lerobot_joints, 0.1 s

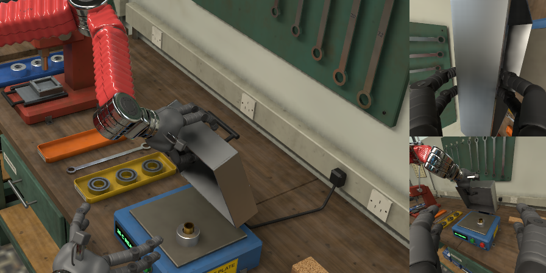R joints 31 24 -3 98 100 -74 42, 558 -135 350, 27 96 -7, 96 -27 -6, 126, tips 18 -74 147, 18 74 147, -18 74 147, -18 -74 147. L joints 107 23 -112 97 -131 101 -63, 639 215 339, 61 61 -50, -35 -35 -87, 61, tips 18 39 147, 18 -39 146, -18 -39 147, -18 39 146. Torso joints 518. Camera 794 -931 1124, -10 82 -56, 98 18 8
{"right_j1.pos": 30.8, "right_j2.pos": 23.7, "right_j3.pos": -2.8, "right_j4.pos": 98.3, "right_j5.pos": 100.2, "right_j6.pos": -74.0, "right_j7.pos": 42.3, "right_grip.pos": 100, "right_thumb_x.pos": 18.4, "right_thumb_y.pos": -73.8, "right_thumb_z.pos": 146.7, "right_index_x.pos": 18.4, "right_index_y.pos": 73.6, "right_index_z.pos": 146.7, "right_middle_x.pos": -18.4, "right_middle_y.pos": 73.6, "right_middle_z.pos": 146.7, "right_ring_x.pos": -18.4, "right_ring_y.pos": -73.6, "right_ring_z.pos": 146.7, "left_j1.pos": 107.0, "left_j2.pos": 22.8, "left_j3.pos": -112.0, "left_j4.pos": 96.8, "left_j5.pos": -130.8, "left_j6.pos": 101.3, "left_j7.pos": -62.6, "left_grip.pos": 49, "left_thumb_x.pos": 18.3, "left_thumb_y.pos": 38.8, "left_thumb_z.pos": 146.7, "left_index_x.pos": 18.4, "left_index_y.pos": -38.7, "left_index_z.pos": 146.3, "left_middle_x.pos": -18.4, "left_middle_y.pos": -38.8, "left_middle_z.pos": 146.6, "left_ring_x.pos": -18.4, "left_ring_y.pos": 39.1, "left_ring_z.pos": 146.5, "t1.pos": 517.9}

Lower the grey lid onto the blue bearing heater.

{"right_j1.pos": 30.8, "right_j2.pos": 23.7, "right_j3.pos": -2.8, "right_j4.pos": 98.3, "right_j5.pos": 100.1, "right_j6.pos": -74.0, "right_j7.pos": 42.3, "right_grip.pos": 100, "right_thumb_x.pos": 18.4, "right_thumb_y.pos": -73.8, "right_thumb_z.pos": 146.7, "right_index_x.pos": 18.4, "right_index_y.pos": 73.6, "right_index_z.pos": 146.7, "right_middle_x.pos": -18.4, "right_middle_y.pos": 73.6, "right_middle_z.pos": 146.7, "right_ring_x.pos": -18.4, "right_ring_y.pos": -73.6, "right_ring_z.pos": 146.7, "left_j1.pos": 105.0, "left_j2.pos": 23.2, "left_j3.pos": -108.7, "left_j4.pos": 97.3, "left_j5.pos": -125.3, "left_j6.pos": 100.2, "left_j7.pos": -62.4, "left_grip.pos": 48, "left_thumb_x.pos": 18.3, "left_thumb_y.pos": 39.4, "left_thumb_z.pos": 146.8, "left_index_x.pos": 18.4, "left_index_y.pos": -38.9, "left_index_z.pos": 146.0, "left_middle_x.pos": -18.4, "left_middle_y.pos": -38.4, "left_middle_z.pos": 146.5, "left_ring_x.pos": -18.4, "left_ring_y.pos": 39.4, "left_ring_z.pos": 146.5, "t1.pos": 517.8}
